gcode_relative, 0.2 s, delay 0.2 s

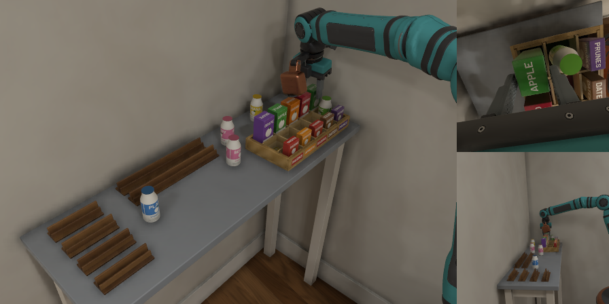R 779 -96 102, 5 -17 -98, -95 -31 1, 48. Camera -95 701 685, 71 -40 -58, -49 -87 0

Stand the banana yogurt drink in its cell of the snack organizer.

G91 G1 X10.8 Y21.1 Z19.2 A4.1 B0.2 C-2.4 S48.1
